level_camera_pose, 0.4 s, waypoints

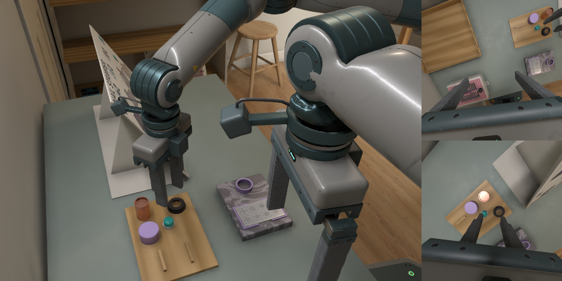R -86 570 539, 1 100 0, 48 -1 88, 48. L 106 397 287, 0 100 0, -19 0 98, 128. Camera 658, 0 63 78, 100 0 0
R479643385501600500548499588048 L527599322500600500481500598128

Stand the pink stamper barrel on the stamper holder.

R463646385500600500569500572048
